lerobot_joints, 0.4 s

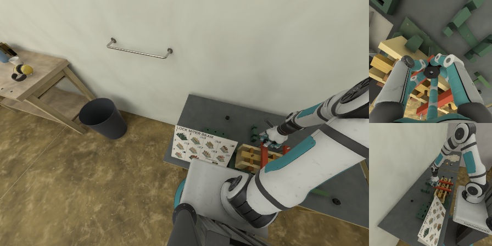R joints 29 27 122 0 32 74, 440 -207 205, -1 1 -100, -22 -97 -1, 30, tips 0 -22 146, 19 -14 146, 20 14 146, -4 22 144, -20 0 145. Torso joints 820. Base. Camera 6 205 950, 48 14 -86, 29 -96 0
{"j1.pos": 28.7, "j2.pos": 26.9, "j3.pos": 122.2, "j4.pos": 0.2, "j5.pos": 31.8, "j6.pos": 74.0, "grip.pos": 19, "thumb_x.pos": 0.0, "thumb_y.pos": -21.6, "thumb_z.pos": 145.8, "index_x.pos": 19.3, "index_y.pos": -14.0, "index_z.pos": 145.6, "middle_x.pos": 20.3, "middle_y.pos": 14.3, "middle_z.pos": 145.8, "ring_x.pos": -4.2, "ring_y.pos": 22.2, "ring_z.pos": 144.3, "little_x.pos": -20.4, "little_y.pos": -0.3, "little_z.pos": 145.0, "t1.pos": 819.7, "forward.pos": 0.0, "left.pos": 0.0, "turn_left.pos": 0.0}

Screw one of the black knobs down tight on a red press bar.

{"j1.pos": 28.7, "j2.pos": 26.9, "j3.pos": 122.2, "j4.pos": 0.3, "j5.pos": 31.8, "j6.pos": 77.2, "grip.pos": 9, "thumb_x.pos": 1.0, "thumb_y.pos": 7.4, "thumb_z.pos": 125.8, "index_x.pos": -13.8, "index_y.pos": 14.8, "index_z.pos": 113.5, "middle_x.pos": -16.4, "middle_y.pos": -9.9, "middle_z.pos": 113.8, "ring_x.pos": 2.2, "ring_y.pos": -16.8, "ring_z.pos": 116.2, "little_x.pos": 19.0, "little_y.pos": -8.4, "little_z.pos": 115.9, "t1.pos": 819.8, "forward.pos": 0.1, "left.pos": 0.0, "turn_left.pos": 0.0}
